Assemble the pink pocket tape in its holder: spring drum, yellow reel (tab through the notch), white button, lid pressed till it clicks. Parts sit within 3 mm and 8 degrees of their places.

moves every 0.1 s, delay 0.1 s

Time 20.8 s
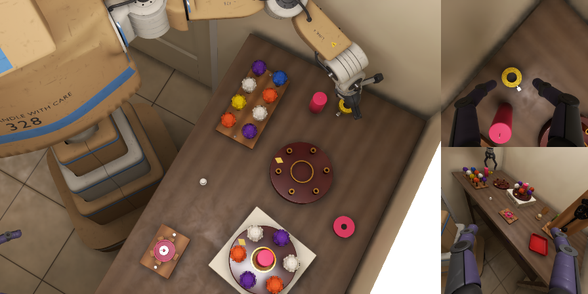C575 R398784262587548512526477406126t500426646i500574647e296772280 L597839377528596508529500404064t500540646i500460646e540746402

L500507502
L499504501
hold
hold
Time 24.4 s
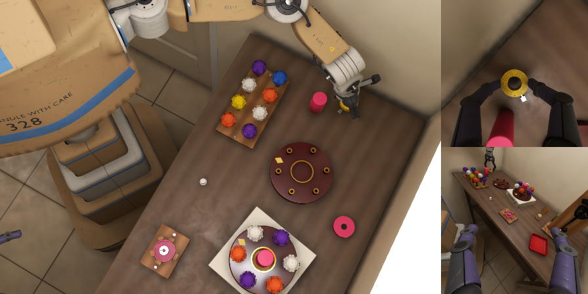C575 R398784262587548513526477406126t500426646i500574647e296772280 L597841378528596508529499404043t500530646i500471646e540748402

L474452481501507500500
L466462474501509500500
L461473471500510501500
L458480468500512501500
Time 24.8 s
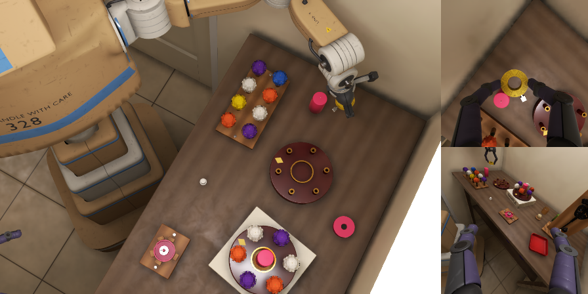C575 R398784262587548513526477406126t500426646i500574647e296772280 L587822370529595506520500402043t500530646i500471646e539742409

L456485466500512501500e501487486
L454488465501513501500e502482481
L454490466501512501500e502483477
L454492466500512501500e501483473
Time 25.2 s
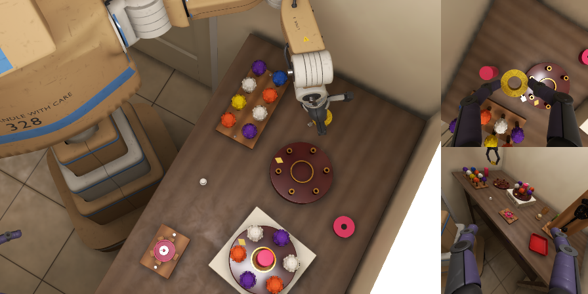C575 R398784262587548513526477406126t500426646i500574647e296772280 L569815356530595500502500400043t500530646i500471646e539738405

L454494465500513501500e499479467
L453495465500513501500
L453496465500513501500e495481460
L453497465500513501500e491479456
